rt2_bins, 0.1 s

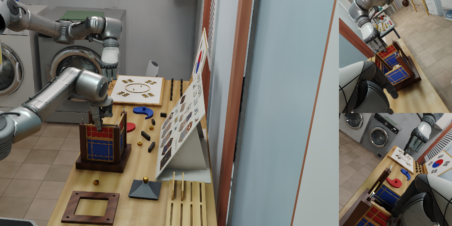R 523 -57 166, 1 8 -100, 3 100 8, 0, tips 17 40 134, 17 59 136, 7 49 68, -12 47 60. L 481 250 202, 0 0 -100, -17 98 0, 17, tips 15 -27 134, 16 -75 136, 7 -46 80, -11 -44 71. Base. Camera 848 -1397 842, -6 91 -41, 100 9 4

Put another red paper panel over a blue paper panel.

0 128 128 134 128 128 128 255 128 128 128 128 128 128 128 128 128 128 128 128 128 128 128 128 128 128 213 128 128 128 128 128 128 128 128 128 128 128 128 128 128 128
